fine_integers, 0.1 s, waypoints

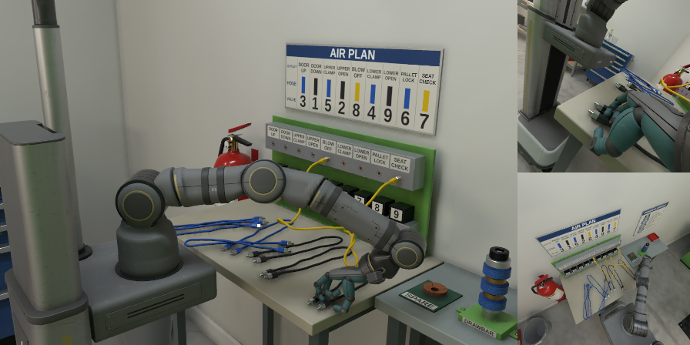R 329 -292 851, -35 10 -93, -13 98 15, 13, tips 15 22 90, 14 59 91, 5 37 62. Base. Camera -359 -955 1426, 58 77 -28, 80 -60 0
32932,-29214,85123,2258,-27729,-1791,1297,1464,2217,9025,1420,5856,9115,486,3693,6247,0,0,0

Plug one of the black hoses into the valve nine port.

32947,-29675,84663,2491,-27853,313,1358,1443,2153,9053,1415,5680,9217,478,3665,6309,34,15,5
